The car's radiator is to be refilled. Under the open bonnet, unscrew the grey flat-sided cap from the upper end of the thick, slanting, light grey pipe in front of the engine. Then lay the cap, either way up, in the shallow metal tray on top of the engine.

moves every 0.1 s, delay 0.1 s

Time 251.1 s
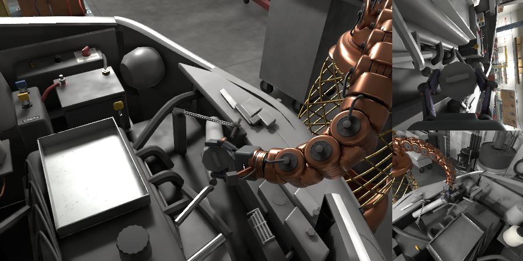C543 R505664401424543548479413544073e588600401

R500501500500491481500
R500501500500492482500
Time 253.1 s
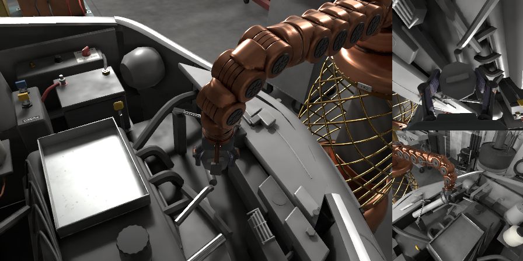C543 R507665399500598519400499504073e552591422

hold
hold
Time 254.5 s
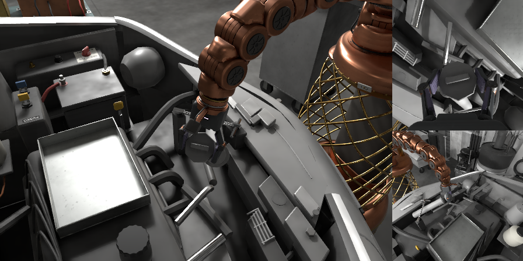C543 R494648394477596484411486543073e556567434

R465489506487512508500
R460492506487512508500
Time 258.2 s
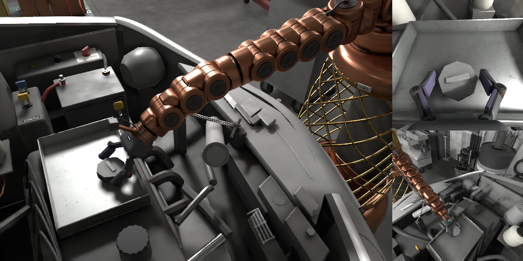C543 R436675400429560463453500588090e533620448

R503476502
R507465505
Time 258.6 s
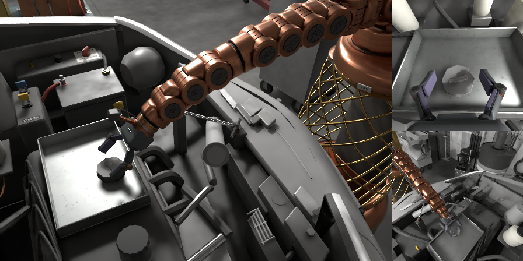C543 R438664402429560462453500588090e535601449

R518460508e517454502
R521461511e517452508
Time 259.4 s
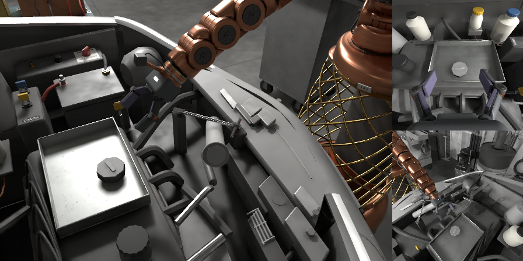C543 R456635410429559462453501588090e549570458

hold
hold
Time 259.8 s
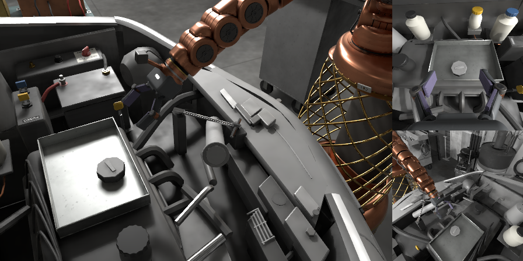C543 R456635410429560463453500588090e549570457

hold
hold
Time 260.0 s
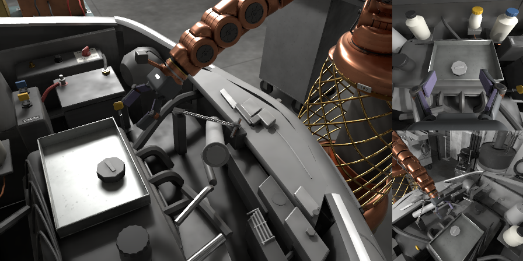C543 R456635410429560463453500588090e550570457

hold
hold
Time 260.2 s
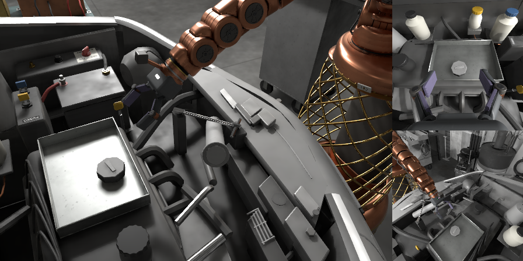C543 R456635410429560463453500588090e550570457

hold
hold
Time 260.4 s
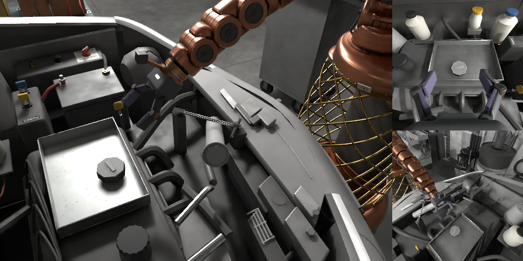C543 R456635410429560463453500588090e550570457

hold
hold
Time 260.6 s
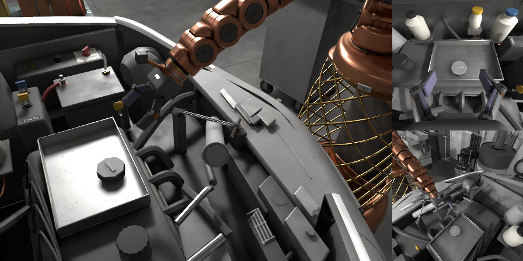C543 R456635410429560463453500588090e550570457

done
